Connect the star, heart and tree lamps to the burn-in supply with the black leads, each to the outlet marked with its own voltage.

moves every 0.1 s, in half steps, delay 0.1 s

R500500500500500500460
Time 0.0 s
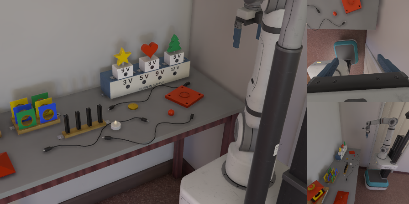C533 R585648577500600500579500561110e577574486

R489502502502496501460
R469504506503490502460
R442506511505480503460
R417510518505472506460
R400514521507468507460
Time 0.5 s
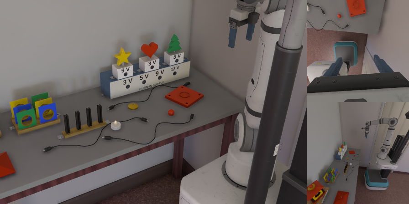C533 R574650579497600503571499571080e577574487

R395514522506464509460
R390514521506464509460
R392514523506464512500
R390514521506464512500
R392514523505462511500
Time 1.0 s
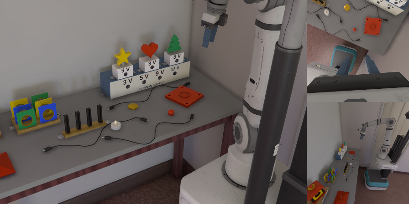C533 R546654585488599507544500590035e574575494

R392514523504462512500
R391516524504464512500
R390514521504464512500
R390514522501464513500
R392514523501464513500
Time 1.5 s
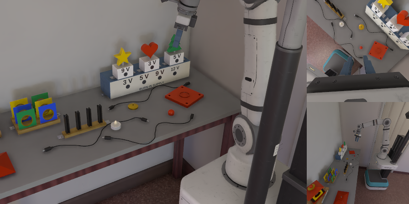C533 R517658591477597503512500599031e566578507

R392514523501464513500
R390514522501464513500
R392514523498464513500
R395514522496464512500
R398514522498464511500
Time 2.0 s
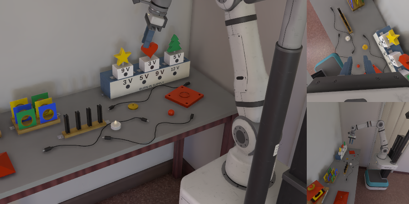C533 R489661597468594492479501598031e553586523

R413512517499470509500
R437510514499480509500
R464504507498488506500
R486500503
hold
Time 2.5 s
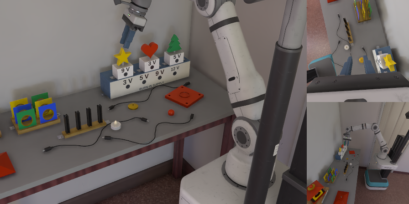C533 R474663600465592485462501593031e545594532

hold
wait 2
R502500501
R502506501e500506500
R500516500e501516498
R500528500e501528498
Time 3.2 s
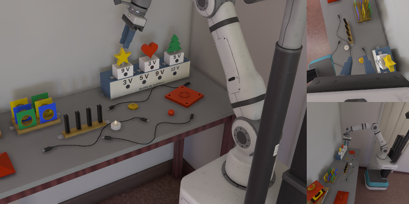C533 R474664600464592485463500593031e545595532

R500536500e501536498
R500546500e500540500
R500550500e500542500
R500546500e500542500
R500542500e501542498
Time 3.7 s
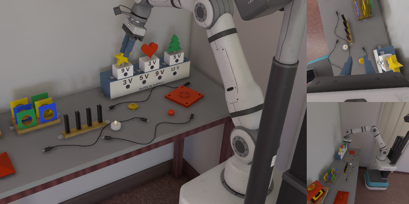C533 R474676600464592485463500593031e544606532

R500540500e501542498
R500542500e501542498
R501542498e501542498
R501544498e501542498
R500540500e501542498
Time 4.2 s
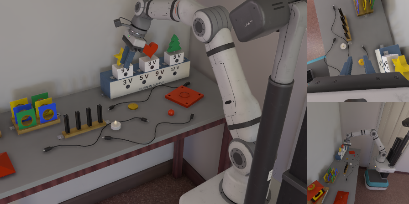C533 R474687600464592485463500593031e545617532

R500540500e500542500
R500540500e500542500
R500542500e500542500
R500540500e500542500
R500540500e501542498
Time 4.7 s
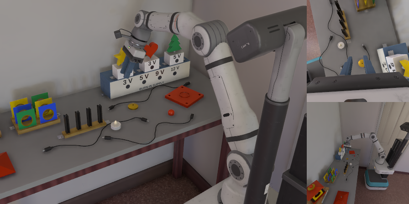C533 R474698600464592485463500593031e544628532

R500542500e501542498
R500542500e501542498
R500542500e501542498
R500540500e501542498
R500538500e501542498
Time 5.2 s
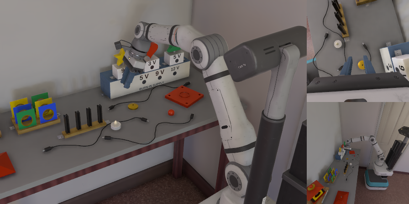C533 R474709600464592485463500593031e545639532

R500532500e501540498
R500522500e502532497
R500510500e501516498
hold
hold
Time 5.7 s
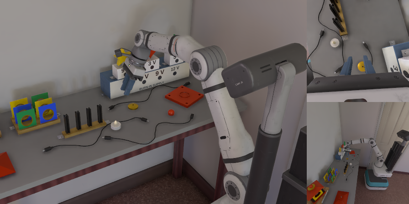C533 R474715600464592485463500593031e545646532

hold
hold
R492514504501494503497
R480528511499490504497
R469542517497486505500
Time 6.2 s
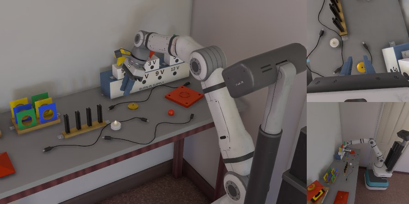C533 R472718601463592484459500591028e543648534

R463548518497482505500
R461554517498482506500
R463556511499486504500
R470554501501492503500
R475548495499496502500
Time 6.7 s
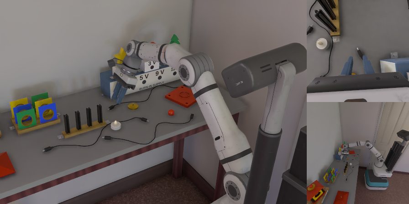C533 R463732604463590477447500585028e535658543

R484536491
R490526493
R495512497
hold
R498506499500500500500
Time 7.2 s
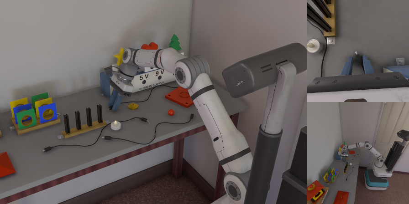C533 R461737603462590477447499585028e534660544

hold
R498506499500500500473
hold
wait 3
R498506499
hold
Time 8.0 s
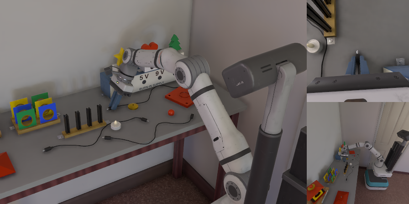C533 R461737603462590477447499585011e534660544

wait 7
R498488499500502500500
R498468499500506500500
R504434501500514500500
R509414504500522500500
R522412508500530500500
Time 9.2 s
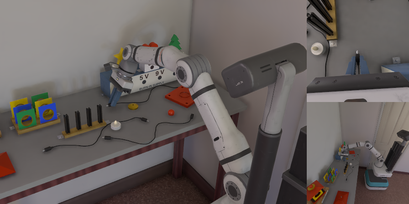C533 R461728603461590480453500588011e536655540

R534424511500536500500
R545442516500538500500
R549458517498538499500
R549468517498538499500
R551470518501538498500
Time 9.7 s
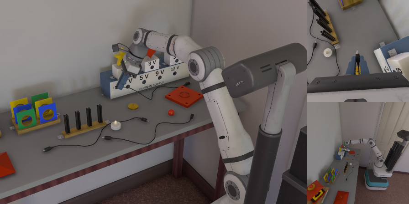C533 R471712607456590493485500599011e546645532

R551474518501538498500
R551480518500540500500
R552488519500540500500
R554496518501538498500
R554506518501538498500
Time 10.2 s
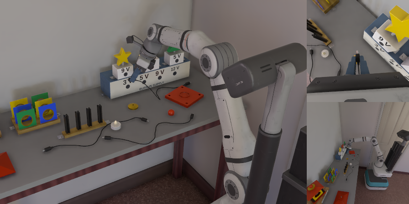C533 R485707612457590509521500598011e554639525

R552514516500538500500
R552518516500538500500
R552524519498538499500
R548526521498538499500
R543530525501540498500
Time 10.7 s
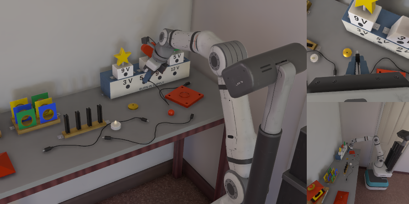C533 R498711616463590523553500585011e558636522

R530536530501540498500
R515544537500538500500
R496556548500536500500
R482556551501532498500
R478548543501524498500
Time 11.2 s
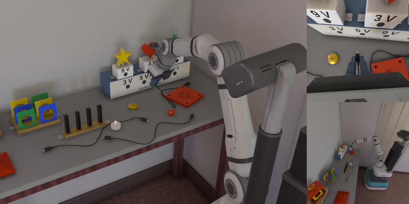C533 R503723627473590534579500562011e554641529

R484532530500518500500
R491514516
hold
R500498500502500501500
hold
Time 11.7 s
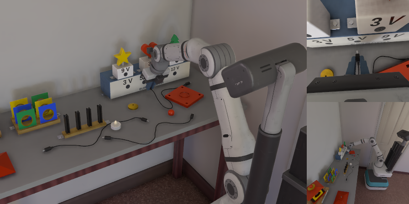C533 R500729632477590537585500553011e552644533

hold
R494498508
R490498518
R489498524
R490498525
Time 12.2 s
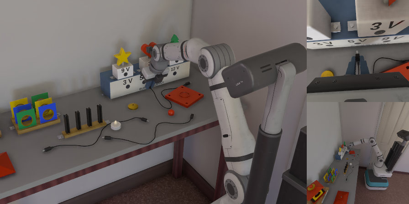C533 R498729635477590537585500553011e550646535

R491498520
R493500514
R492498512
R491498513
R487500518503500502500
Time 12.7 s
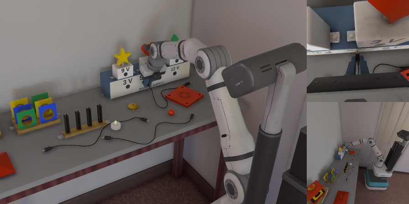C533 R497728639478590536585500553011e549648538

R485502521505500503500
R484502523507500505500
R484502523507500505500
hold
hold
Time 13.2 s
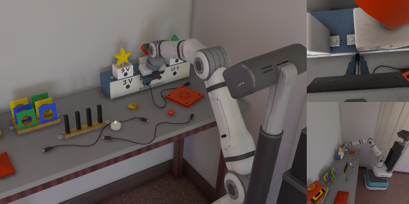C533 R496728640477590537585500552011e548650540

R489500516
R493500510505498503500
R498500503502498501500
R501500498500498500500
R502500497
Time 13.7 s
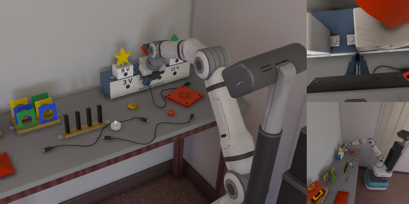C533 R496728640477590537585500553011e549649539

hold
hold
R501500496498500499516
hold
hold
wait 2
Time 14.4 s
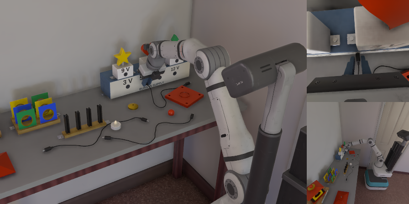C533 R496728640477590537585500553026e549649538

hold
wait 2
R507488490500504500500
R516476480500508500500
R532460468500514500500
R543452469500520500500
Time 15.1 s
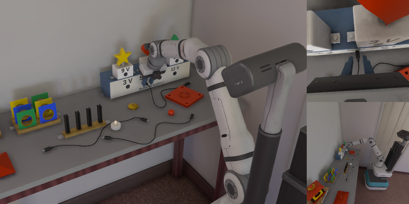C533 R498725637478590538587500549027e551645534

R551450482500528500500
R555456501500534500500
R556464517500538500500
R556466524500538500500
R556468529501536498500
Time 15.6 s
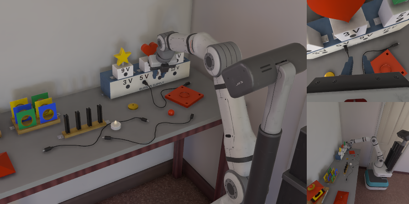C533 R512714635489590542597501523027e556640529

R554470530501536498500
R554474530501538498500
R554482528500538500500
R551494528500536500500
R553504529501536498500
